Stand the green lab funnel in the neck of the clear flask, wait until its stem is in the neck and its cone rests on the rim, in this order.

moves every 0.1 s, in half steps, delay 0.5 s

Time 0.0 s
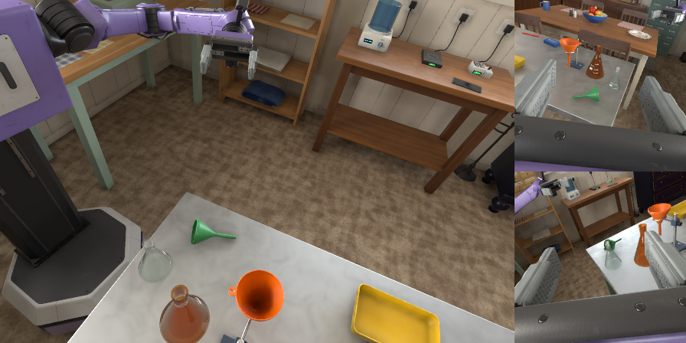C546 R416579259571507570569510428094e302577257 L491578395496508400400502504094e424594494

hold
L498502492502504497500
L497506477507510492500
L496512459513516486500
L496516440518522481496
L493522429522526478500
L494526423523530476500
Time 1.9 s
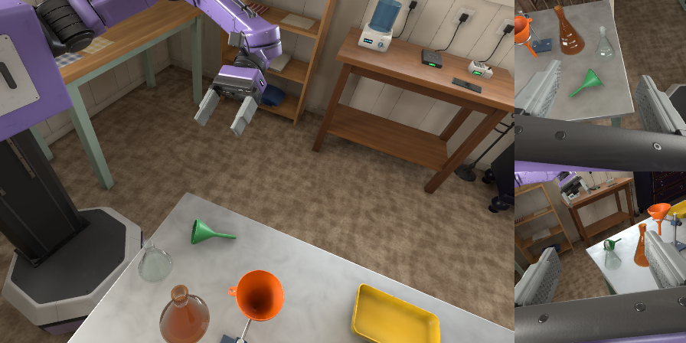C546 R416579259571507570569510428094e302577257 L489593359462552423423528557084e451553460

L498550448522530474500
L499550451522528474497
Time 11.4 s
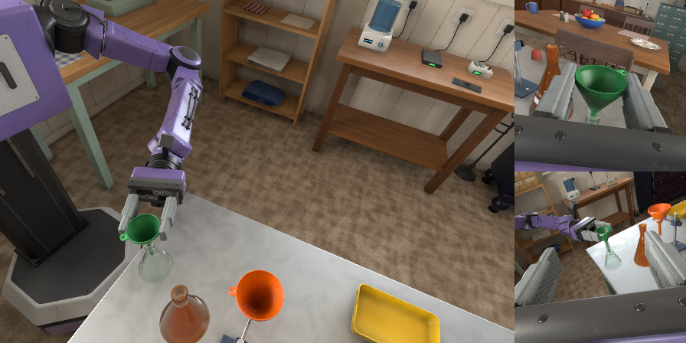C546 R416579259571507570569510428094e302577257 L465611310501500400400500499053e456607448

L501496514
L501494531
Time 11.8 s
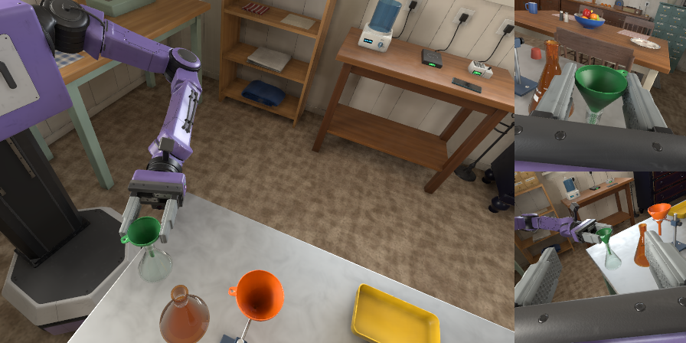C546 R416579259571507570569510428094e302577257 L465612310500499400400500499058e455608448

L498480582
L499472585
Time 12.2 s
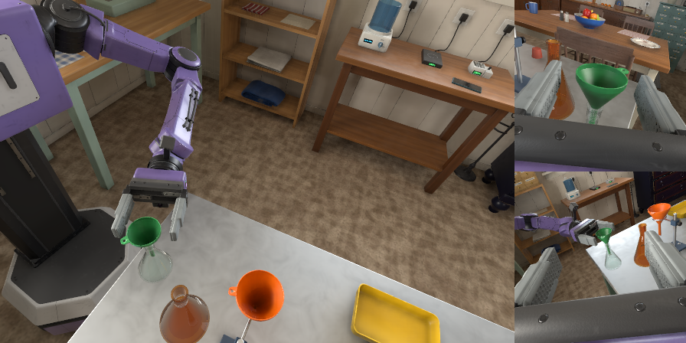C546 R416580258571507570569510429094e302577257 L465612313501500400400500499083e454607453

L499466557
L499472541
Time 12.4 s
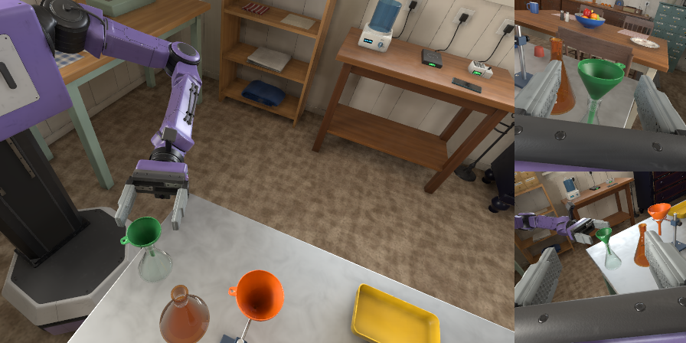C546 R416579259571507570569510429094e302577257 L464611320501500400400500499083e453604459

L499482522
hold
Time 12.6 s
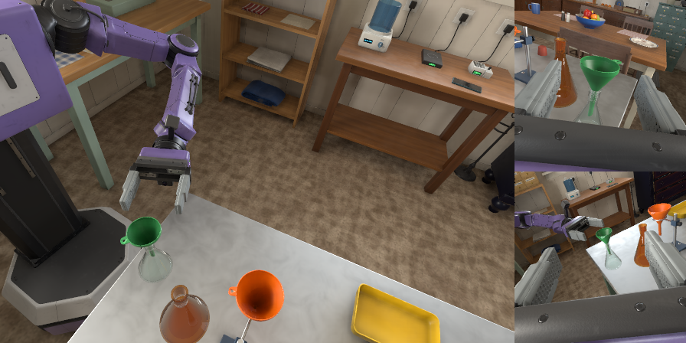C546 R416579259571507570569510429094e302577257 L465609325501500400400500499083e452602463

L501496503
hold
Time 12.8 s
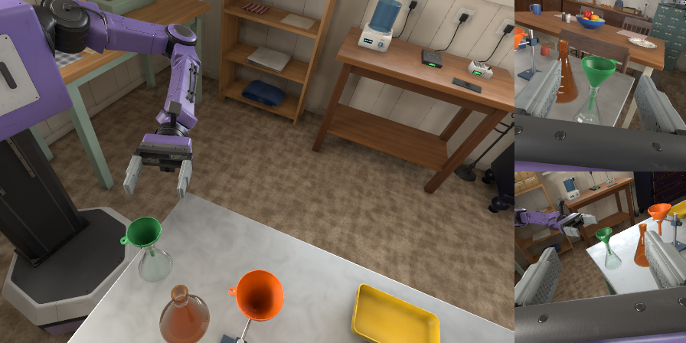C546 R416579259571507570569510429094e302577257 L464606332501500400400500499083e449598469

hold
hold
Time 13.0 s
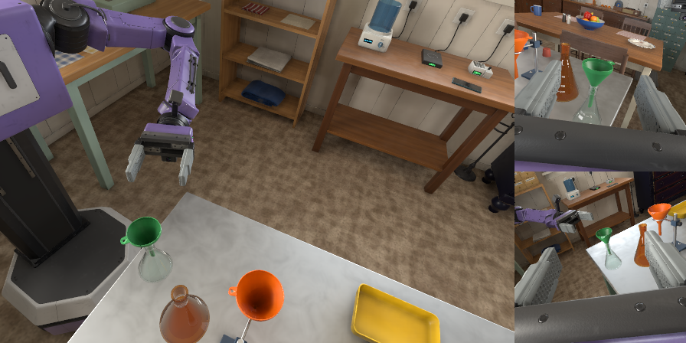C546 R416579259571507570569510429094e302577257 L464603337501500400400500499083e447594474

hold
hold
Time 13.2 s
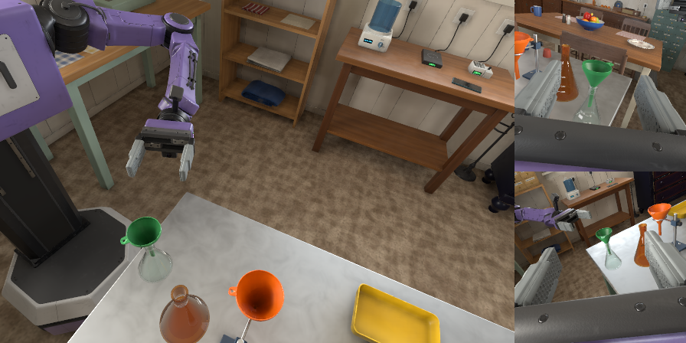C546 R416579259571507570569510428094e302577257 L464602337501500400400500499083e447593474

hold
hold
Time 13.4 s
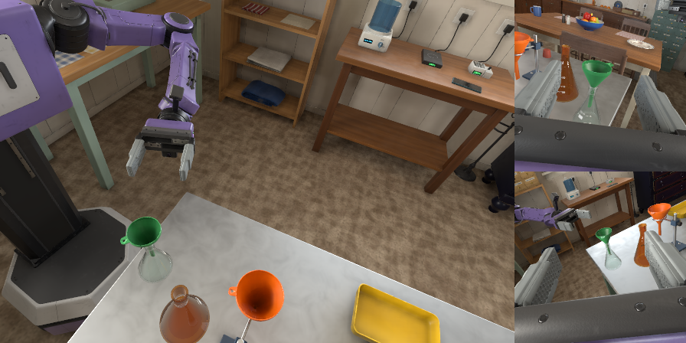C546 R416579259571507570569510428094e302577257 L464602337500500400400500500083e447593474

hold
hold
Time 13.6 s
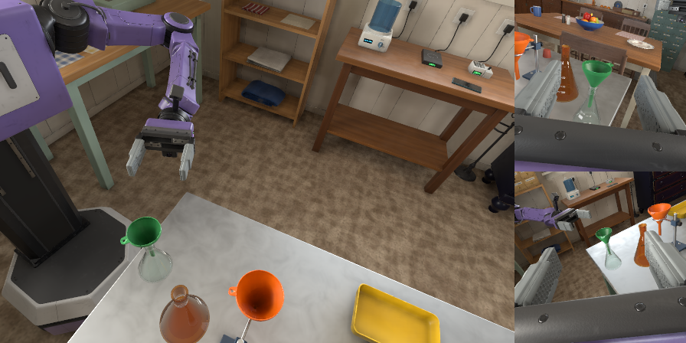C546 R416579259571507570569510428094e302577257 L464602337500499400400500500083e447593474

hold
hold
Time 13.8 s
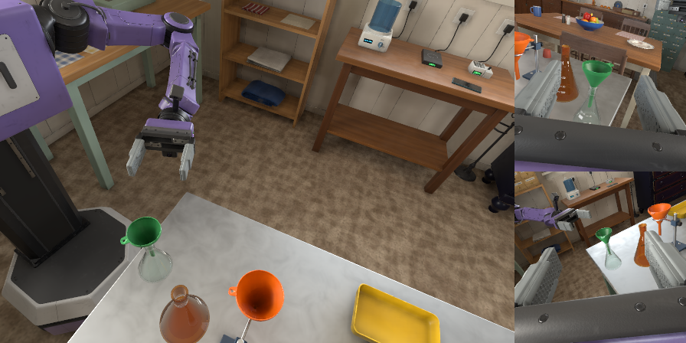C546 R416579259571507570569510428094e302577257 L465602337500500400400500500083e447593474

hold
hold
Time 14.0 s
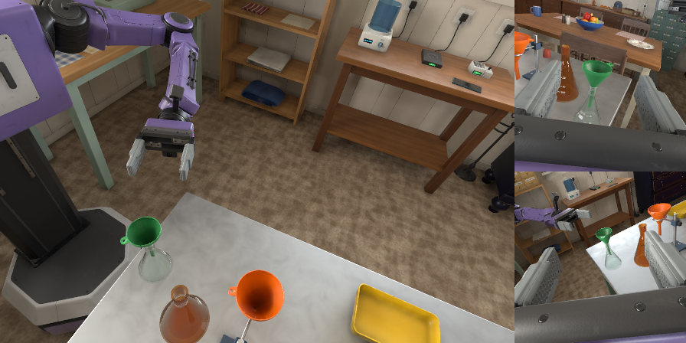C546 R416579259571507570569510428094e302577257 L465602337500499400400500500083e447593474

hold
hold
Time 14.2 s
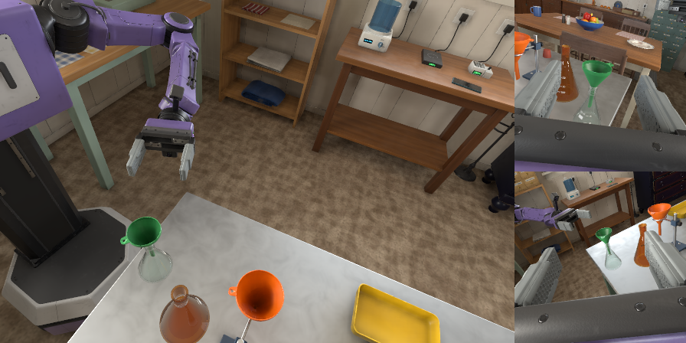C546 R416579259571507570569510428094e302577257 L465602337500499400400500500083e447593474

hold
hold
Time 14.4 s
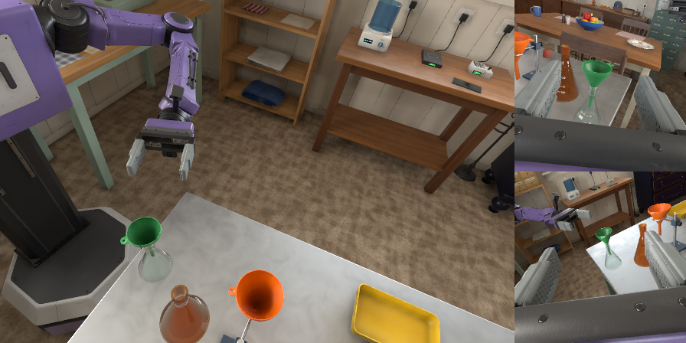C546 R416579259571507570569510428094e302577257 L465602337500499400400500500083e447593474

hold
hold
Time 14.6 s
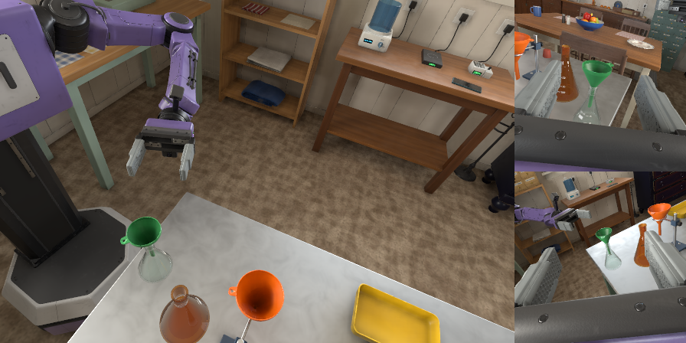C546 R416579259571507570569510428094e302577257 L465602337500499400400500500083e447593474

done
